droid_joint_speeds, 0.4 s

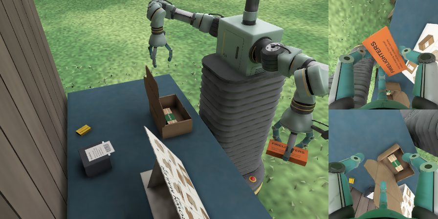R joints 108 42 -88 114 -113 119 103, 427 -179 289, 0 0 -100, -34 94 0, 97, tips 0 -56 146, 49 28 146, -49 28 146. L joints 70 103 -52 111 -131 131 1, 269 575 275, 3 7 -100, 78 63 7, 61, tips 0 46 146, 28 -21 145, -28 -21 145. Torso joints 371. Base. Camera 823 930 853, -28 -74 -61, -93 37 -3

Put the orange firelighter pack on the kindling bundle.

[0.00, 0.00, 0.00, 0.00, 0.00, 0.00, 0.00, 0.31, 0.000, 0.000, 0.000, 0.000, 0.000, 0.000, 0.000, 0.000, 0.000, 0.01, -0.36, -0.01, 0.55, 0.07, -0.06, 0.64, 0.68, 0.000, 0.000, 0.000, 0.000, 0.000, 0.000, 0.000, 0.000, 0.000, 0.000, 0.000, 0.000, 0.000]
